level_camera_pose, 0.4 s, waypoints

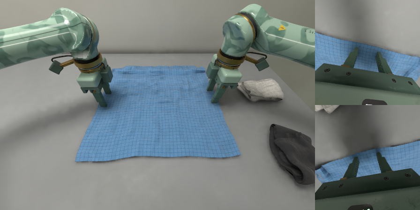R 195 323 323, -2 100 0, -1 0 -100, 50. L -181 324 307, 0 100 0, 0 0 100, 50. Base. Head 0 50. Camera 485, 0 77 64, 100 0 0
R549581331498600500499500400050 L455581327500600500500500600050 B500500500 E500500

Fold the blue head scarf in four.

L455582327
